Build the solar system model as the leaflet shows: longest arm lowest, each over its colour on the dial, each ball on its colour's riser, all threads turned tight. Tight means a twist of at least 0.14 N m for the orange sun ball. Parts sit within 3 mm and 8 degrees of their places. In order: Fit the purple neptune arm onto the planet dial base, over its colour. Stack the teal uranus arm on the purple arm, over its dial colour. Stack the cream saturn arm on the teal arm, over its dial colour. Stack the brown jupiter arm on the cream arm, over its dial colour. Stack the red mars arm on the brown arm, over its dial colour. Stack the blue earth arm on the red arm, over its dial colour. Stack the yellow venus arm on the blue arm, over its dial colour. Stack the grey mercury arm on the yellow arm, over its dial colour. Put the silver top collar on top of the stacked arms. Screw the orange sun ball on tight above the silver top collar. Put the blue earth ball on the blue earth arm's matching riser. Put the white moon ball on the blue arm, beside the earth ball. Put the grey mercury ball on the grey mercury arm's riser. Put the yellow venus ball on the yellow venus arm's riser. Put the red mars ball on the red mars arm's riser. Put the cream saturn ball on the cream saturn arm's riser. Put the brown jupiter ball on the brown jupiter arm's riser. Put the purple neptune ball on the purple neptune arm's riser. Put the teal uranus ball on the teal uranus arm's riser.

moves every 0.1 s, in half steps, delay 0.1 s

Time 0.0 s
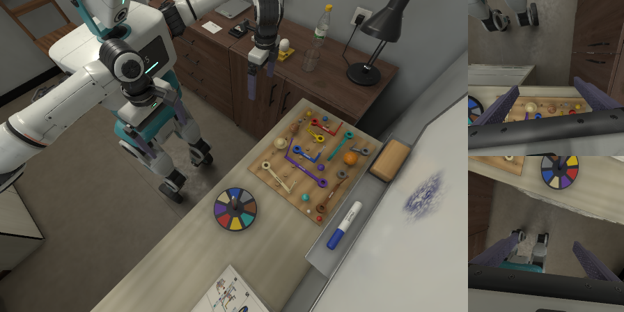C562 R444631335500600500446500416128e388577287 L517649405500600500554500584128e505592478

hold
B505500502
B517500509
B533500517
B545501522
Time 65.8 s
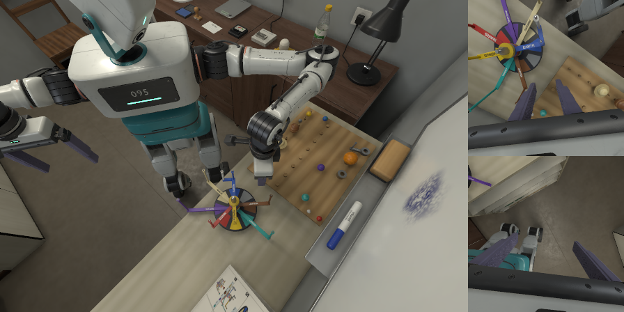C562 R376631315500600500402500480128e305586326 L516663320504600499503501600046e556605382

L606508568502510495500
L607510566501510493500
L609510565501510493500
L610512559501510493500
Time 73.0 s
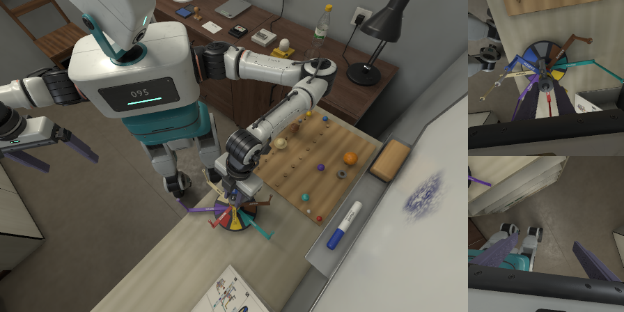C562 R376631315500600500402500480128e305586326 L490665297486598484574500433033e550603364

hold
hold
hold
L500502500500502500510
hold
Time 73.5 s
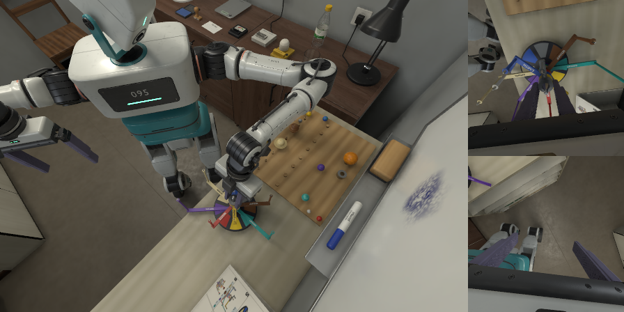C562 R376631315500600500402500480128e305586326 L490667297486598484574500433033e550604364

hold
hold
hold
hold
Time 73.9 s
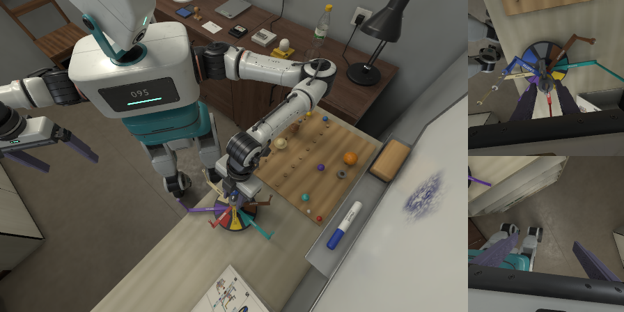C562 R376631315500600500402500480128e305586326 L490667297486598484574500432043e550604364

L500488500
L500472500
L507448501502500499503
L519426506504502498500
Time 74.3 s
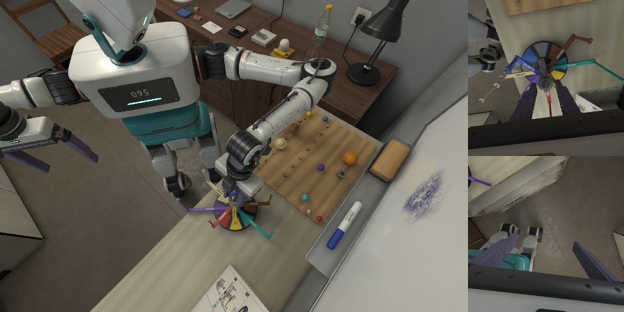C562 R376631315500600500402500480128e305586326 L490664297486598484574500432043e550603364

L546428514508508494500
L582452527515516485500
L606480534519522481500e507486521
L617502538520524478500
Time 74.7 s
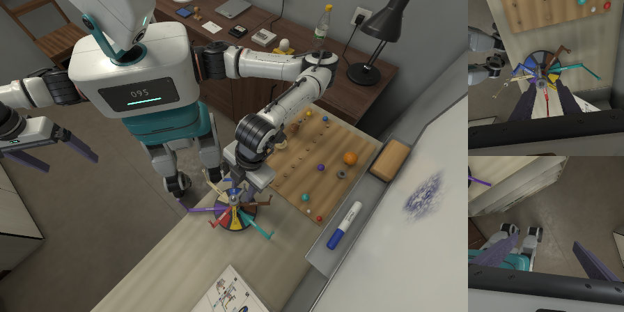C562 R376631315500600500402500480128e305586326 L501650301491599491569500428046e550599366

L620516539518522475500
L620526539519522472500
L619532537517524473500
L616538536516524474500
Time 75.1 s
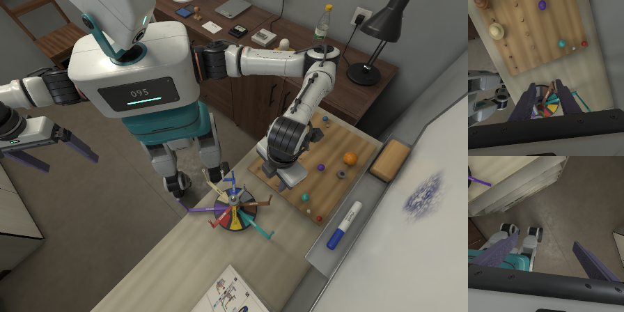C562 R376631315500600500402500480128e305586326 L527652309508600505556500417046e553600372

L617542538515522472500e511512533
L616544536514522470500e511512537
L613544535511524469500e511516542
L612548536509524470500
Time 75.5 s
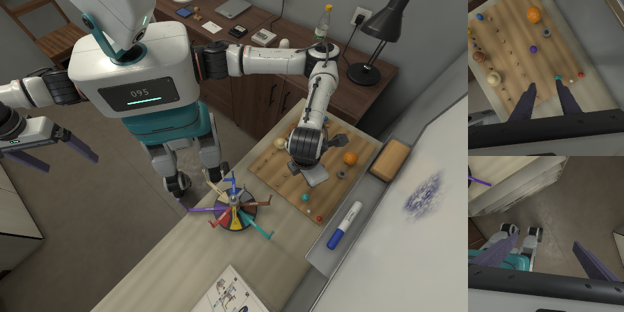C562 R376631315500600500402500480128e305586326 L552661317529595513540501408046e555603380

L612552536509524470500
L611554534509524470500
L608556533506522469500
L603558532503522471500
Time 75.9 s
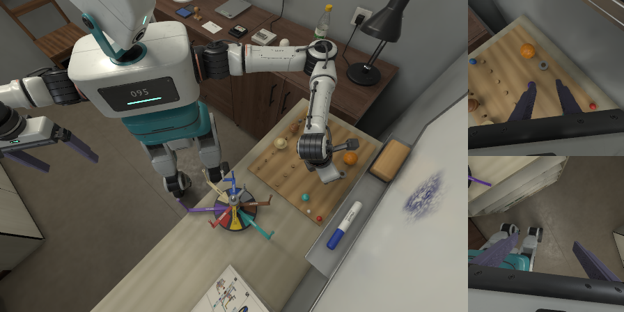C562 R376631315500600500402500480128e305586326 L577672325550585513524501403046e557608390

L581554525501518477500
L551542516501512484500
L526528507500508491500
L510512502
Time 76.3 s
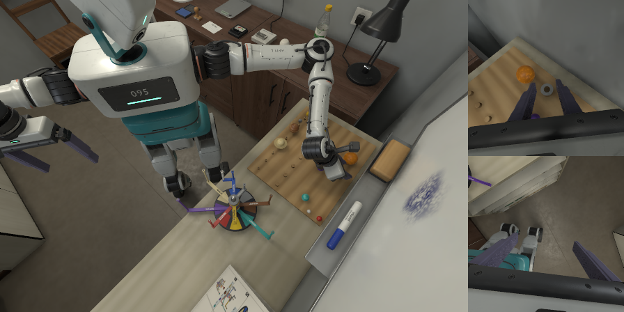C562 R376631315500600500402500480128e305586326 L593682330564576508512500401046e558612397

hold
hold
hold
L498506501500502500500
L498514501
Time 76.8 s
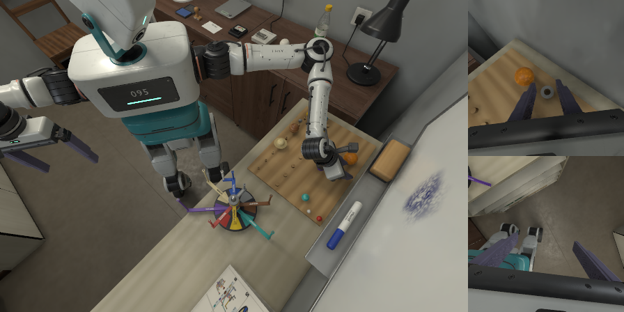C562 R376631315500600500402500480128e305586326 L596684331566574506510500400046e558613398

L497526499500502500500
L497534499
L499528498500502500500
L499518498500502500460
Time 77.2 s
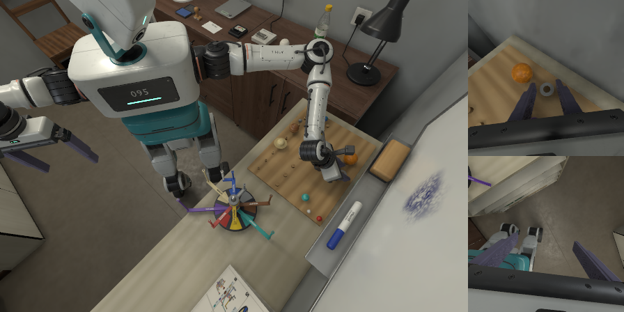C562 R376631315500600500402500480128e305586326 L595690331567574506509500400046e558613397

L500508500500500500460
L500502500500500500460
hold
L500500500500500500469
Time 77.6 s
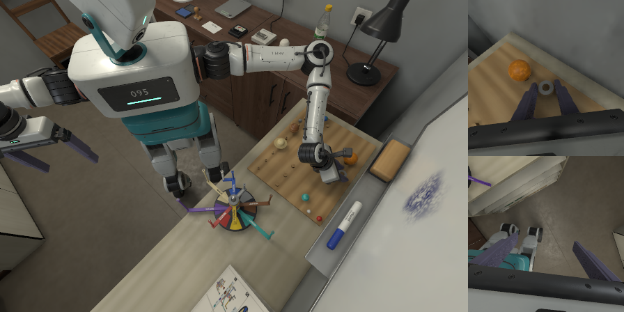C562 R376631315500600500402500480128e305586326 L595692331567574505508500400031e558614396

hold
L500498500
L497484499
L492464497
L472438490500496500500
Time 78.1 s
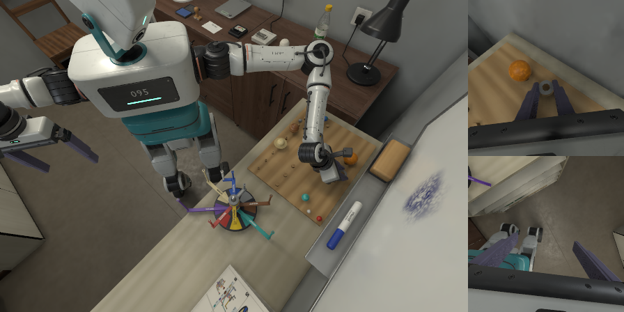C562 R376631315500600500402500480128e305586326 L595691331567574505508500400030e558613397

L449420480500494500500
Re498500501 L428420470500492500500e499478455
L414428466503490501500
L406436464502488499500
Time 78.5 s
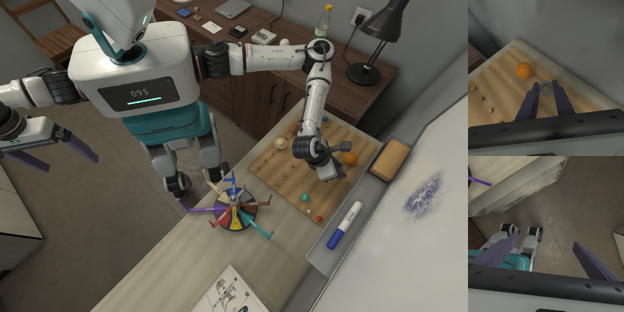C562 R376631315500600500402500480128e305586326 L587677328566575506510499401030e558611394

L399444463502488499500
L395450463500488500500e477464408
L392454462501488502500e465444403
L390456463501488502500e453432403
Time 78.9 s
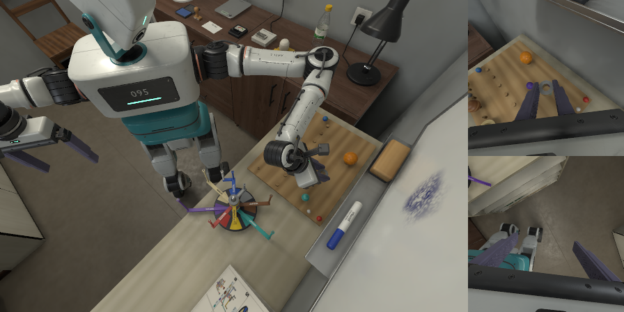C562 R376631315500600500402500480128e305586326 L563662319566574513519500402030e554604376

L389460466501488502500e441422409
L390466467500488500500e426416415
L387468467500488500500e409410421
L386472468501488502500e401424428
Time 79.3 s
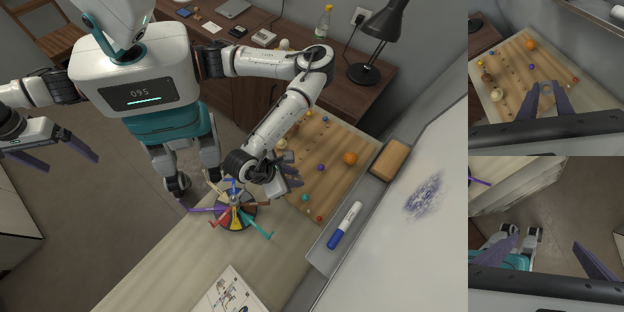C562 R376631315500600500402500480128e305586326 L539654311564574519528500404030e541588355

L386476468501488502500e401446437
L387482469498490501500e407472440
L388488471498490501500e402478448
L391502474501490502500e404490451
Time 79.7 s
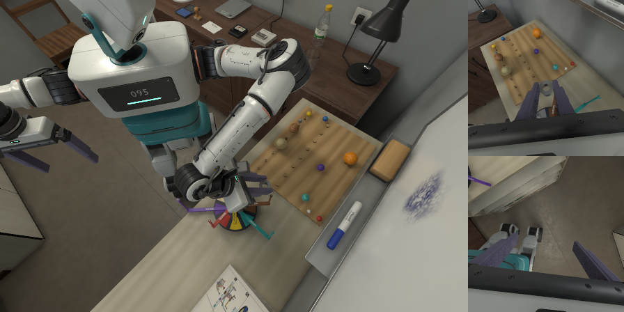C562 R376631315500600500402500480128e305586326 L513648304563574525537500407030e519575340

L404512476500492500500e419508457
L441524486
L475530495
L495520498499500503500
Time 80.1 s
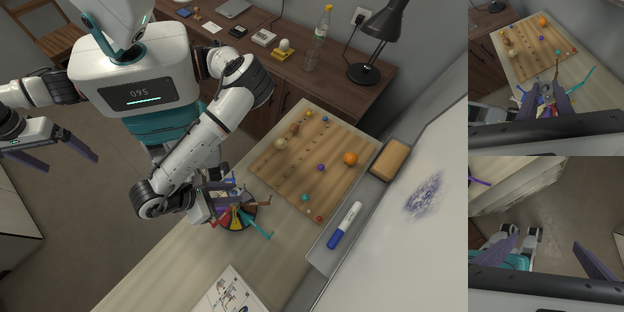C562 R376631315500600500402500480128e305586326 L493650299561574528542500409030e502576331

hold
L500500500
hold
L500500500
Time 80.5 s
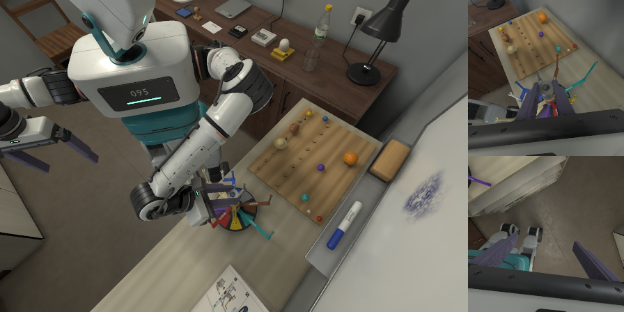C562 R376631315500600500402500480128e305586326 L492653299560574528542500409030e502577330

L500510500
L500520500
L500530500
L500534500
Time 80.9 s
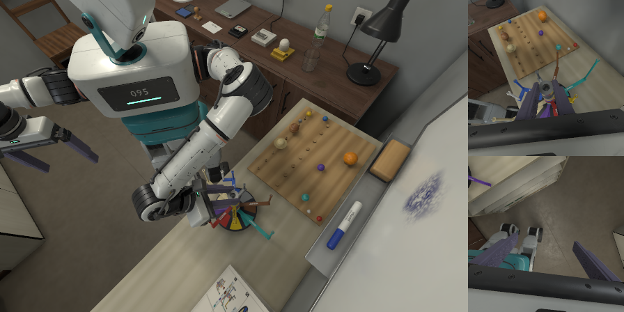C562 R376631315500600500402500480128e305586326 L492656299560574528542500409030e502578329

L500530500
L500522500
L500512500
L500504500
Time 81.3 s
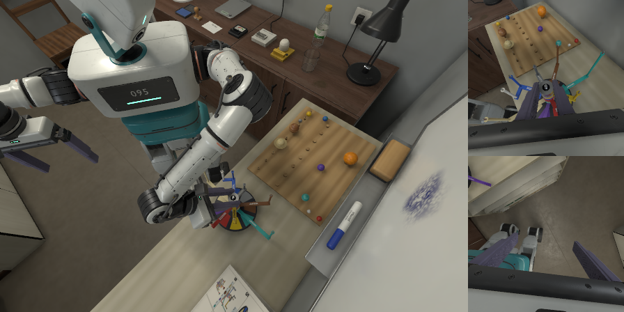C562 R376631315500600500402500480128e305586326 L492662299561574528542500409030e502582328

hold
hold
L500502500500500500513
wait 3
L500500500
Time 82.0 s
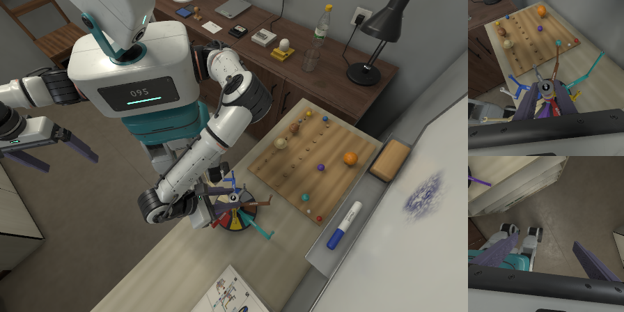C562 R376631315500600500402500480128e305586326 L492662299561574528542500409044e501582328

hold
L500490500500500500518
L500474500e497482508
L511468517495492507500e526468524
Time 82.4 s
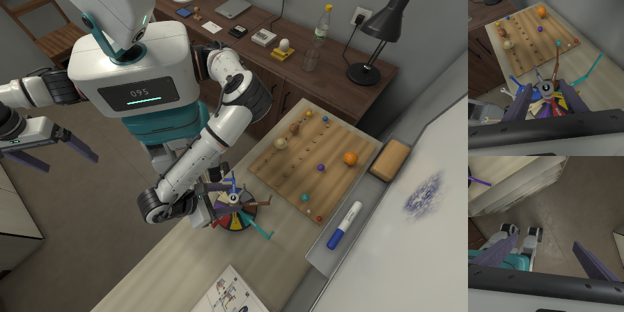C562 R376631315500600500402500480128e305586326 L492660299561574528542500409061e502582328

L526470545490480519500
L548478570484472529500
L564488584477468534500
L573496591476466535500
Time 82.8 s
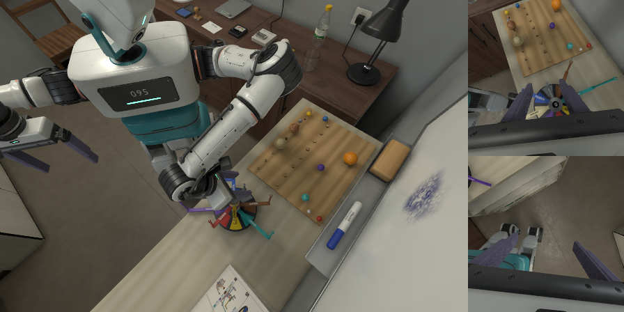C562 R376631315500600500402500480128e305586326 L500655310543586528556499417061e517575339

L576502589476466531500e631520659
L579504581477468526500e607542665
L579506573480472522500e588572662
L581510568481476519500e566602655
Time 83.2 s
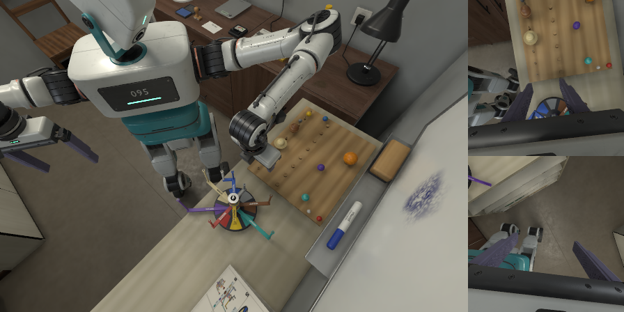C562 R376631315500600500402500480128e305586326 L515655326519596519573499431061e547579373

L585514562482478517500
L589516557481478515500
L598518552481480512500e495644611
L609520549482480509500e476606596
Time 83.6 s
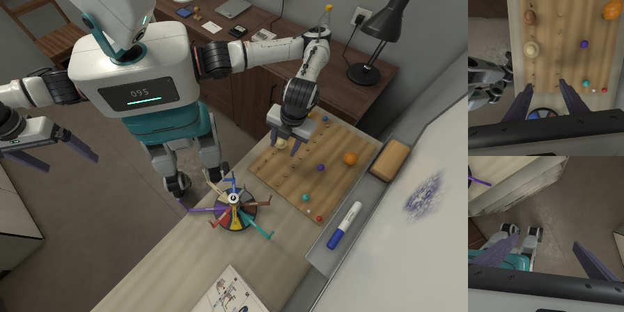C562 R376631315500600500402500480128e305586326 L533657340502600504584500445061e557608406

L619524546486480507500e471558586
L622526538487484505500e474524566
L624528525488486504500e482504543
L626530512489488501500
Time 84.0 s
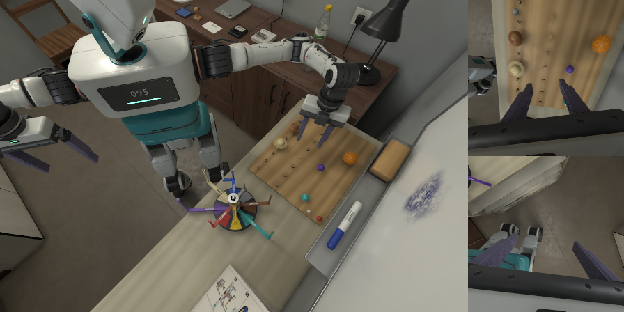C562 R376631315500600500402500480128e305586326 L561663350494599489591501458061e551624425

L625534502491490500500
L622538492493492499500
L618540479495494498500
L608546470
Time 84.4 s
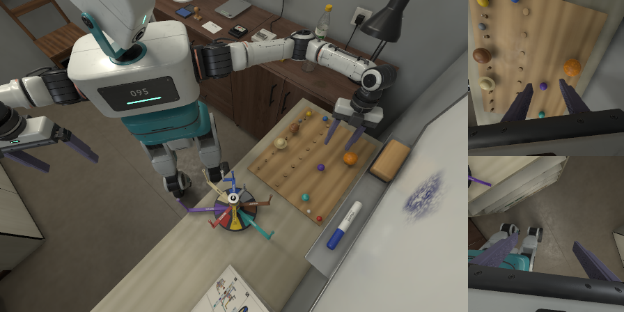C562 R376631315500600500402500480128e305586326 L584669350492598482593501464061e552621424

L585546473498498496500
L553540481
L527528490
L512512496
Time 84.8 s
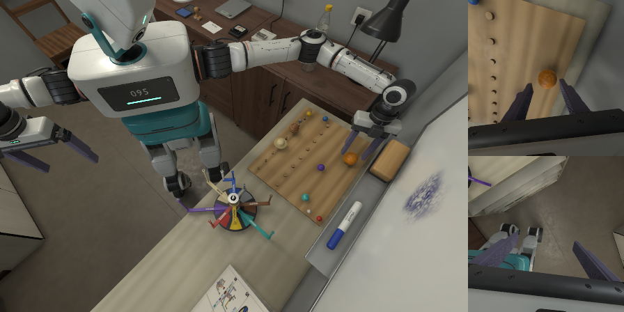C562 R376631315500600500402500480128e305586326 L602679345492598480594501466061e556614413

hold
L502500499
hold
L500504500
L500510500
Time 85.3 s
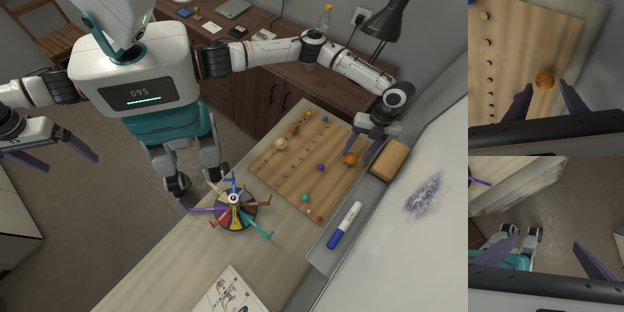C562 R376631315500600500402500480128e305586326 L603681344493598480594500466061e556614412

L500520500
L499530498
L498530501
L500522500
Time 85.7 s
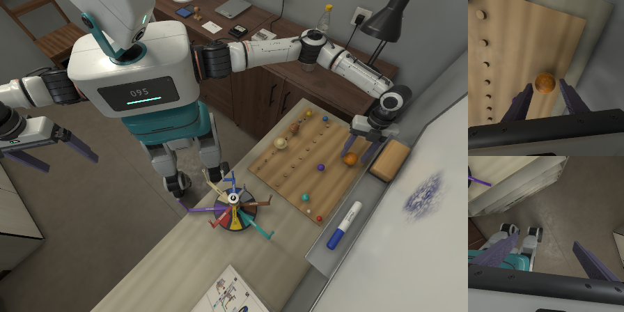C562 R376631315500600500402500480128e305586326 L603685344493598480594500466061e556614412

L500514500500500500460
L500506500501500502460
L500500500500500500460
L500498500500500500460
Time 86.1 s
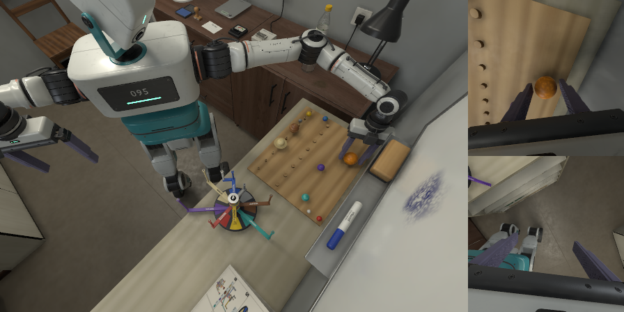C562 R376631315500600500402500480128e305586326 L603688344493598480594500466061e556614411

L500498500500500500490
L500500500500500500490
L500492500500498500490
L500474500
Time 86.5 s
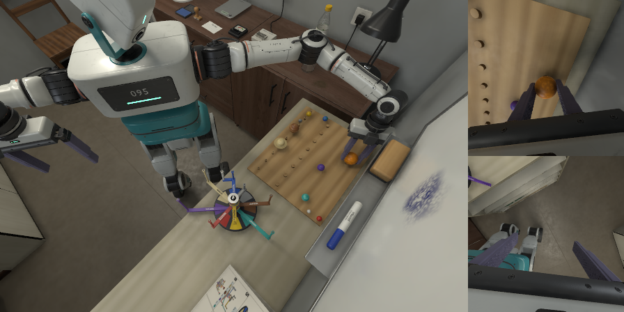C562 R376631315500600500402500480128e305586326 L603688344493598481594500466046e556614411

L486460496500486500500
L466458491500462500500e489522535
L443456487500440500500e488528542
L424454481501428502500e487524536
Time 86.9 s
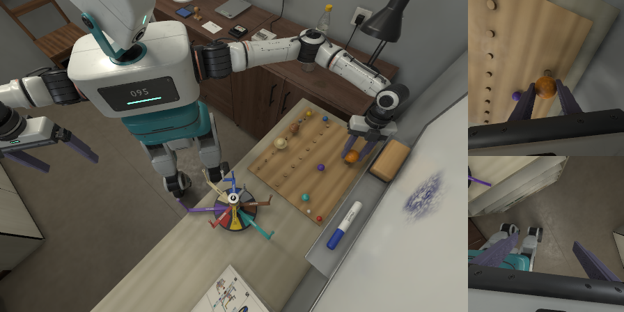C562 R376631315500600500402500480128e305586326 L599681343496598480598500480046e555616415

L412454474501422502500
L401454466499422503500
L393458464499426503500
L387458458502432504500
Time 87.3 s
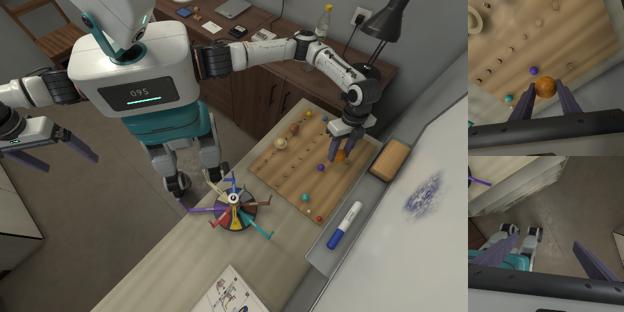C562 R376631315500600500402500480128e305586326 L584672338507598480596499530046e553619421

L384460455502436504500
L384462452500442504500
L384464451499446503500
L383468449501452502500
